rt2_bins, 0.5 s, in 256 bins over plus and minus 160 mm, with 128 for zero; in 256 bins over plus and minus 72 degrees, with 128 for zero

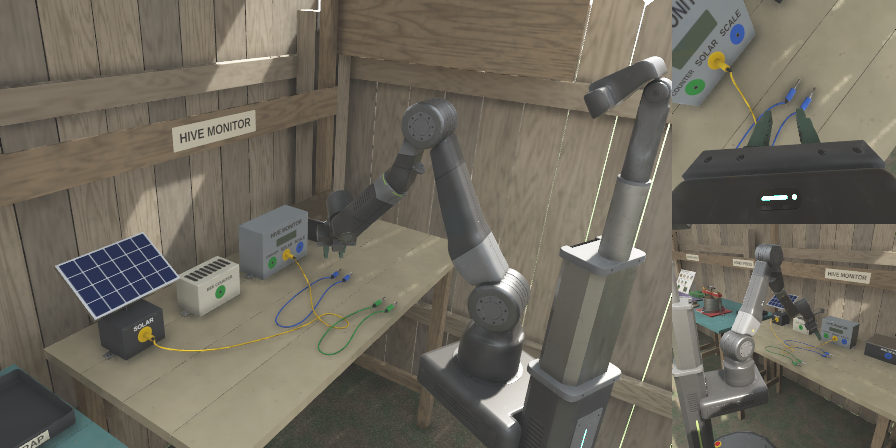R 578 139 112, 46 -19 -87, -38 -92 0, 34. Base. Camera -656 884 841, 78 -48 -40, -50 -86 4

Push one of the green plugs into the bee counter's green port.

0 46 100 112 128 127 66 176 128 128 128
